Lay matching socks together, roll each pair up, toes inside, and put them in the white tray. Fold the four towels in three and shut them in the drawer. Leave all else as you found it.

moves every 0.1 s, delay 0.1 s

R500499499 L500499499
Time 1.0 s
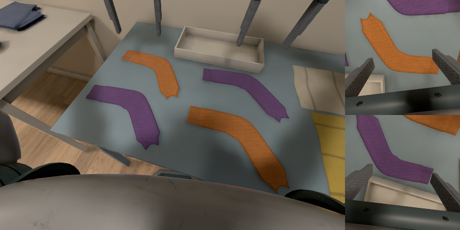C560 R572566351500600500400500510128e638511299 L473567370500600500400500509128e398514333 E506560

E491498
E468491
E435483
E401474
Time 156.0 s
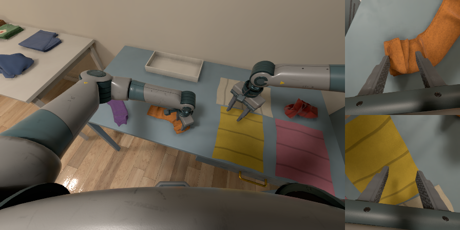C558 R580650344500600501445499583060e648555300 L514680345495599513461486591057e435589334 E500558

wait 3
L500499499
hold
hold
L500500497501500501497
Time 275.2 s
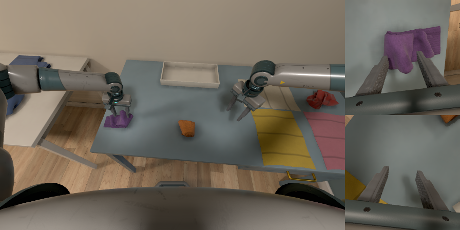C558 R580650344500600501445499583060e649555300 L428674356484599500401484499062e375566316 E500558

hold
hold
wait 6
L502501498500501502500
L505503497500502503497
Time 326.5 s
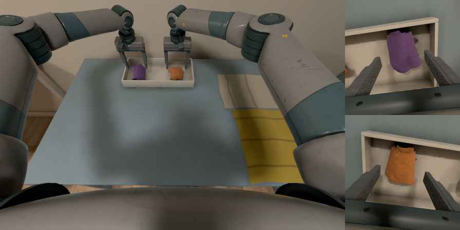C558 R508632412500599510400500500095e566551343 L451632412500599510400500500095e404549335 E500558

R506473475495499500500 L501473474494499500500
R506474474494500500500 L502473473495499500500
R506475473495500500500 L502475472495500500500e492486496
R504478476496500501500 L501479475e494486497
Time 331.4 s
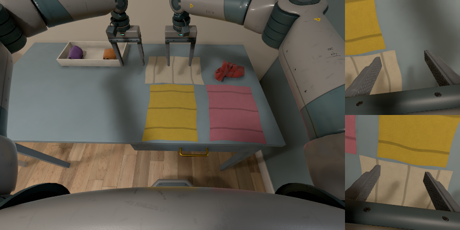C558 R511616397500600500400500499095e576541342 L452616397500600500400500499095e397539331 E500558

R501469499e496474501 L500468499e504474502
R501465498e496471500 L500465499e503470502
R501465498e496470500 L500465499e503470502
R501469499e496473501 L501470499e504473502
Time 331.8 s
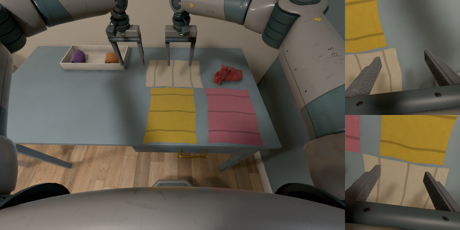C558 R511615397500600500400500499095e576541342 L452615397500600500400500499095e397538331 E500558

R501478499e496479501 L501478498e504479502
L501488498
hold
hold
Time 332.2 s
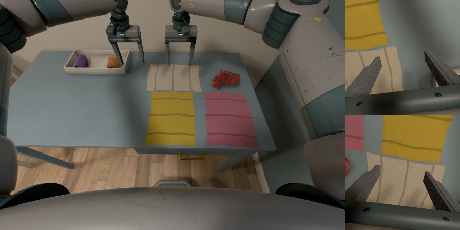C558 R511616397500600500400500499095e576541342 L452615397500600500400500499095e397539331 E500558

R500498499
hold
hold
R504501490500503500500 L505501491500503500500
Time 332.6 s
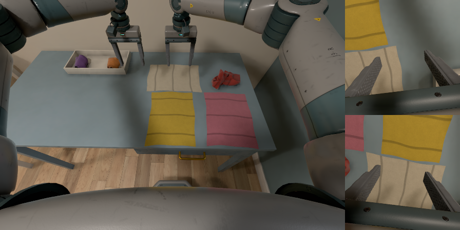C558 R511616397500600500400500499095e576541342 L452616396500600500400500499095e397538331 E500558

R509505481500507500494 L510505482500507500494
R515510468500512500500 L516510468500512500500
R519514458500516500495 L521513458500516500495
R521516451500519500500 L524516452500519500500
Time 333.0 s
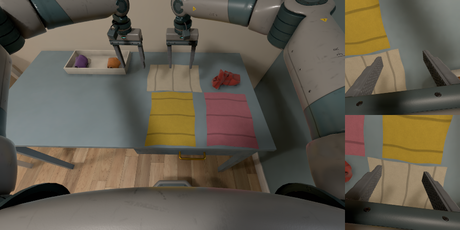C558 R513617392500600500400500505089e581541341 L454617392500600500400500505089e396539330 E500558

R521517449500520500495 L525517449500520500495e495507498
R521519449500521501500 L524519449500521500500e497507499
R520520449499521501494 L523519449500522500494e497509499
R519520449499522501500 L522520449499522499500e499510500
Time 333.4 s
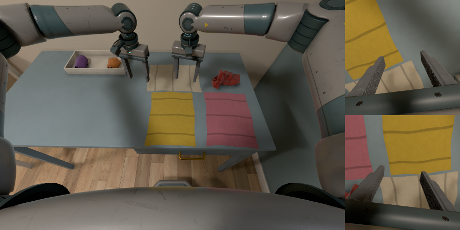C558 R520624375500600501405500531073e598543337 L463624374499600501405499531073e392542329 E500558

R518520449499523500495 L520521450499523499495
R517520450499523500500 L518521451499523499500
R515521452499523500494 L516521452500523500494
R513521454499523500500 L515521454500523500500
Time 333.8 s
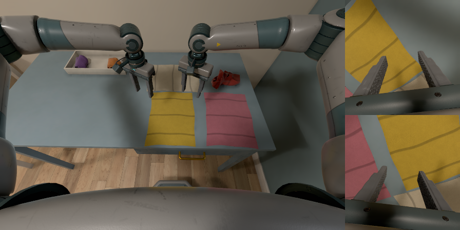C558 R526631360500600501414500552068e605546335 L469631360500600500414500552068e392545329 E500558

R511521456500523500495 L513521456500523500495
R510523457500524500500 L510522458500524500500
R508524457501524500495e511517494 L508523458500523500495e504513502
R506525457501523501500 L506525457501523500500
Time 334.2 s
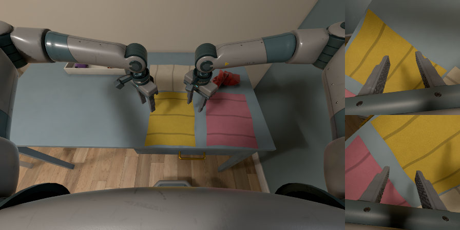C558 R530638346500600501431499573057e611551332 L473638346500600501431499573057e393549330 E500558

R505526457501523501496 L505526457501523501496
R504526458502523501500 L503527457502523501500
R503527459502523501495 L501527459502524501495
R501527461502523501500 L499527461502523501500
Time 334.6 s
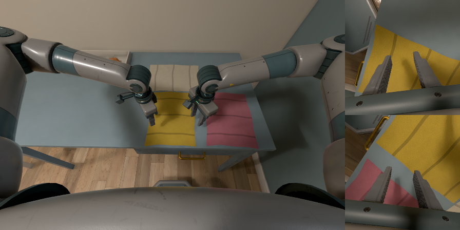C558 R532647332499600503453498588048e614558330 L475647332499600502453498588048e395555331 E500558

R499527463502523501495 L496527463502523501495
R497527466502524501500 L493527466502523501500
R495526469502523501500e491535496 L491526469502523500500e500516496
R494523475502520501500 L491522475501520500500
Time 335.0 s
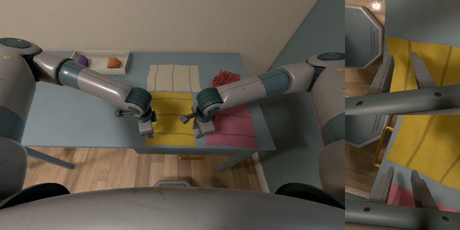C558 R532656320499600505479495598038e614570328 L474656320499600505479495598038e396562331 E500558

R494518481501515500500 L492517481501515500500
R496511489501509500500 L494510488501509500500
R498504494501504500497 L497505494501504500497
L499501498500501500497
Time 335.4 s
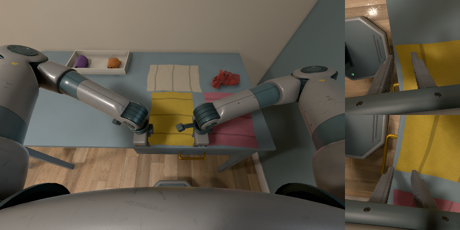C558 R530663313500600507498493600038e611579327 L472663313500600507498493600038e396566330 E500558

hold
hold
hold
hold
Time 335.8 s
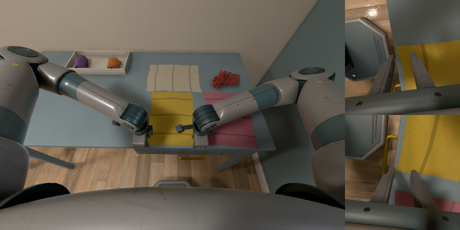C558 R530663312500600507499493600035e610580327 L472663312500600507499493600035e395566330 E500558

hold
hold
R500500500
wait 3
R499504500499500500500 L499503500499500500500
R497508501497500500500 L498508501498500500500
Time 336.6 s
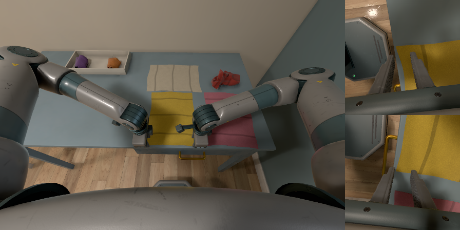C558 R530663313500600507499493600035e610580327 L472663312500600507499493600035e395566330 E500558

R496514502496501500500 L497515503497501501500
R494518503495501500497 L496519505496501501497
R495518503495501500497 L496518505496501501500
R496515502496500500500 L497514504496500500500
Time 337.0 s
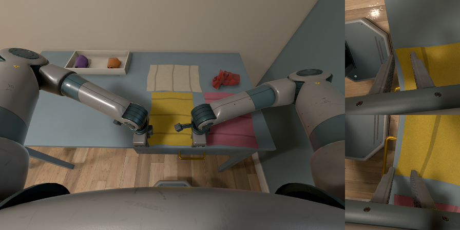C558 R529667314500600503500497600032e610582327 L471667314500600504500496600034e395568329 E500558

R498508501 L498508502
L499504500
hold
hold
